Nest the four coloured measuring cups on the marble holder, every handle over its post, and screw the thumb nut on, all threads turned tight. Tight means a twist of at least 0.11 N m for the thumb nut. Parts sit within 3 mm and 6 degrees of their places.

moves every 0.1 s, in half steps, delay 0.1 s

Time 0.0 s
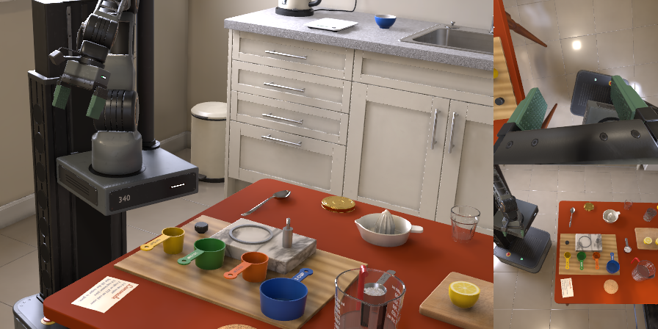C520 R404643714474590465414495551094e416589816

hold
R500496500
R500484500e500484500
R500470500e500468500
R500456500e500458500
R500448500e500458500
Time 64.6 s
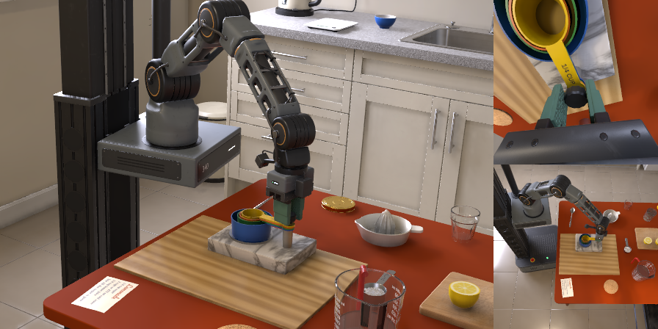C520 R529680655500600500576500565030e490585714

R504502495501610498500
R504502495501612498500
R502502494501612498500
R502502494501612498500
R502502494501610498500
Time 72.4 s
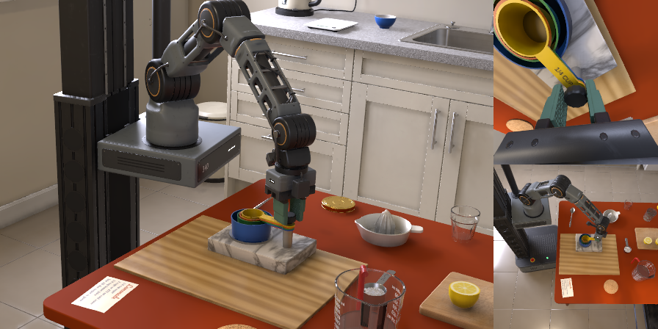C520 R529680655499600500590500544030e490585714

R501500496501612498500
R501500496501612498500
R501500496501614498500
R501500496499614497500
R499500496499612497500
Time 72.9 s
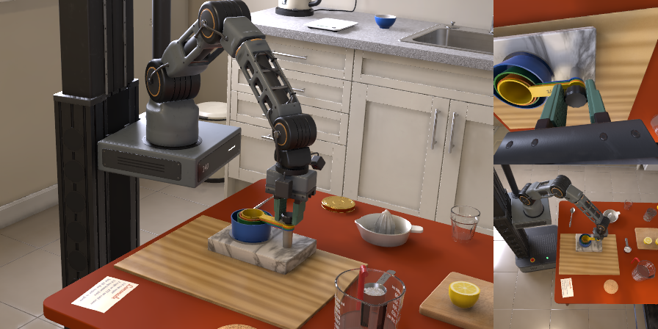C520 R530680655500600501583501444030e490586714

R499500496498612499500
R499500496498612499500
R499500497500612500500
R499500497500614500500
R499500497500612500500
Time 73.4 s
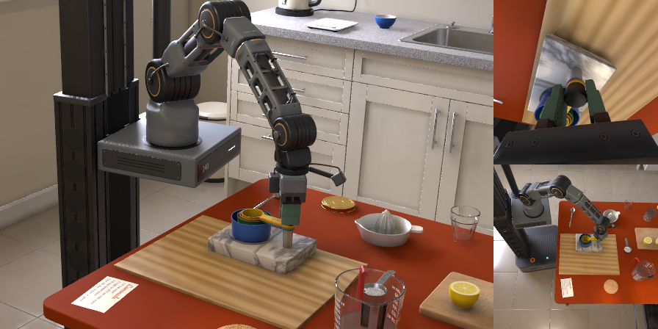C520 R530680654500600500494500400030e490586714

R498500499500604500500
R498500499500566500500
R498500499500526500500
hold
hold
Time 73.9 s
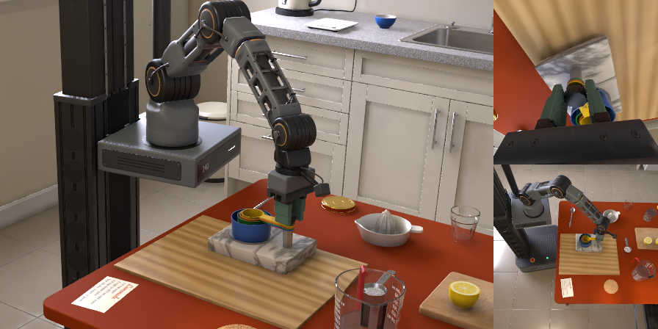C520 R530680654500600500430500429030e490586714

R498500499500500500510
hold
hold
R500500500500498500500
R502500501500490500500
R500500500500452500500
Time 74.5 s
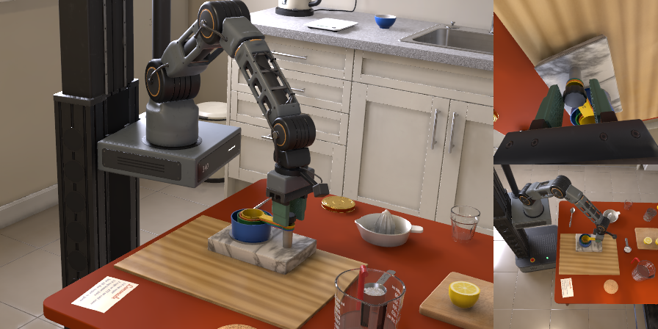C520 R529680654500600500430500429040e490586714

R500500500500412500500
R500500500500392500500
R500500500498388499500
R500500500498388499500
R500500500500388500500
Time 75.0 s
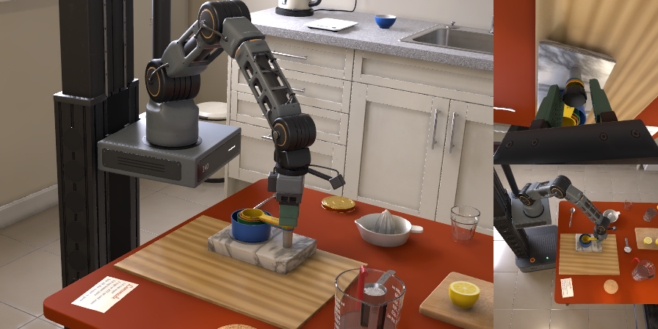C520 R529680654500600500497500400040e490586714

R500500500500388500500
R500500500500388500500
R500500500500386500500
R500500500500388500500
R500500500500388500500
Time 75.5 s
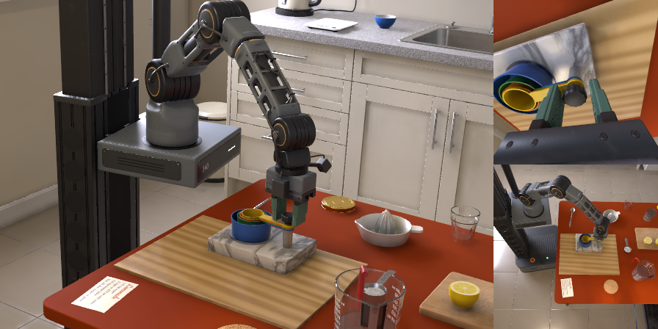C520 R530680654501600500585500447040e490586714

R500500500500388500500
R500500500498388499500
R500500500498386499500
R499500502500386500500
R500500500499388502500
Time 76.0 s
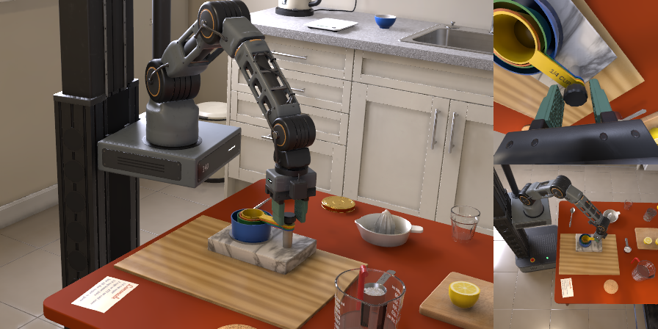C520 R530680654501600500588499547040e490586714

R500500500499388502500
R500500500500388500500
R500500500500388500500
R500500500498386499500
R500500500500386500500
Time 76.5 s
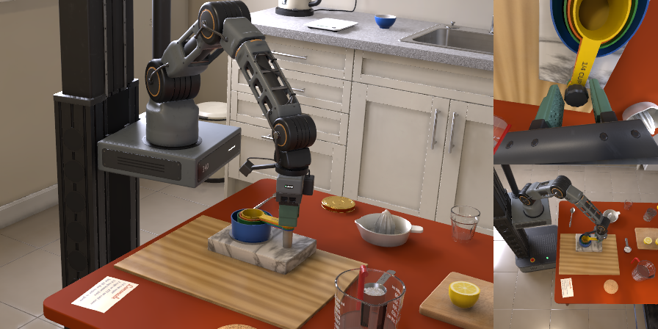C520 R529680654500600500505500600040e490586714

R500500500500388500500
R500500500500388500500
R500500500500388500500
R500500500500388500500
R500500500498388499500
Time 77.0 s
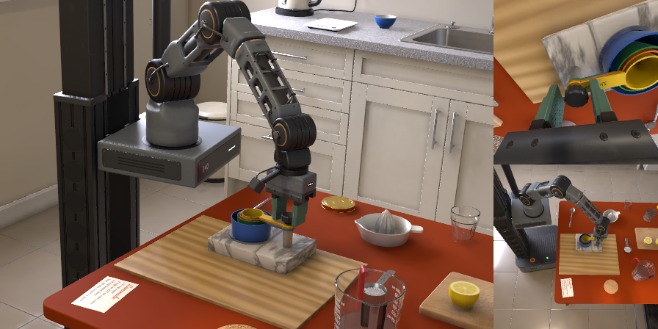C520 R529680654500600500416500554040e490586714

R500498500498388499500
R500498500500394500500
R500500500500432500500
hold
hold
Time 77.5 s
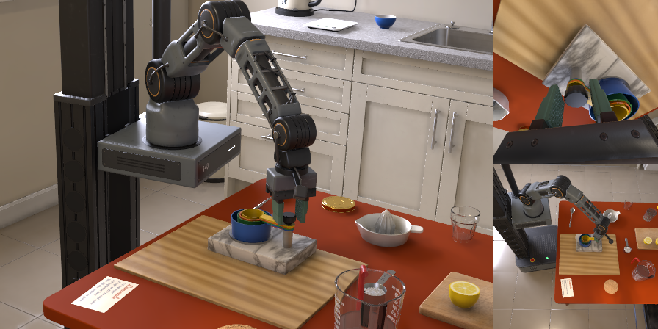C520 R530680654500600500406500467040e490586714

hold
R500500500500500500460
hold
hold
hold
hold
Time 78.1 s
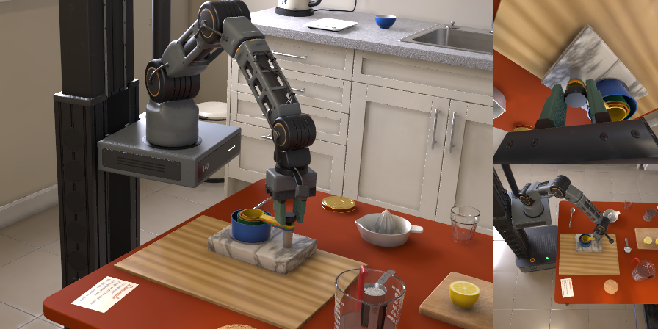C520 R529680654500600500406500465031e490586714

hold
R500500500500526500500
R500500500500570500500
R500500500500600500500
R500500500500610500500
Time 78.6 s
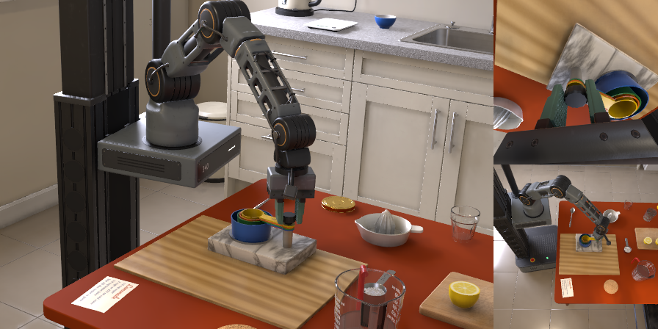C520 R529680654500600499400500498030e490586714

R500500500501612498500
R502500501501612498500
R503500499501612498500
R503500499501614498500
R503500499501614498500
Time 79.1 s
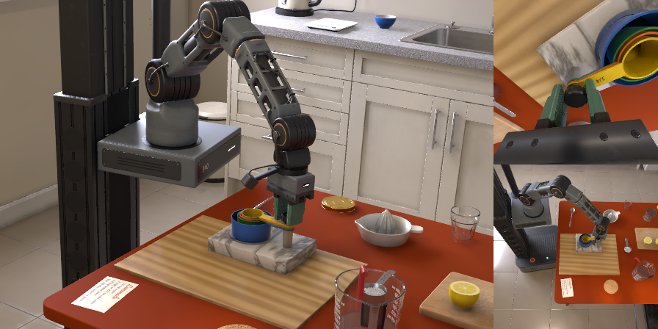C520 R529680654500600500447500585030e490586714

R503500499501614498500
R503500499501612498500
R503500499501612498500
R503500497501612498500
R503500497501612498500
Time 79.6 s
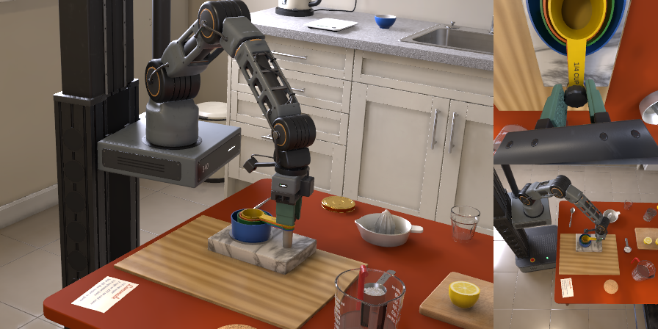C520 R529680654500600500547500588030e490586714

R503500497501612498500
R503500497501614498500
R501500496501614498500
R501500496501612498500
R501500496499612497500
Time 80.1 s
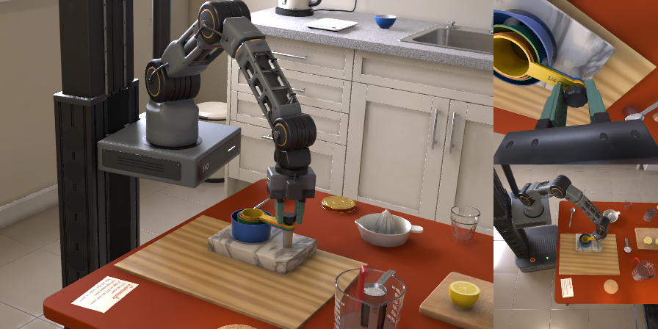C520 R529680655499600500600501504030e490586714

R501500496499614497500
R501500496499614497500
R501500496499614497500
R501500496498612499500
R499500497498612499500
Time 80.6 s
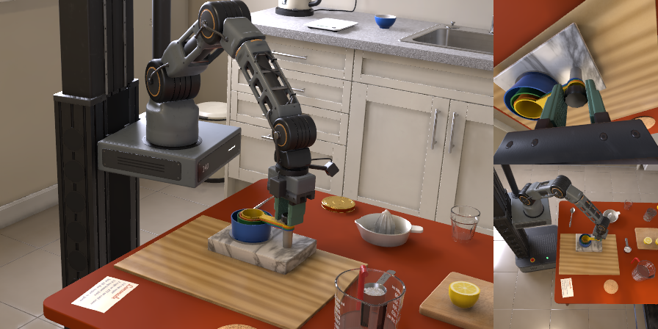C520 R530680654500600500554500416030e490586714

R499500497498612499500
R499500497498614499500
R499500497500614500500
R499500497500612500500
R499500497500588500500
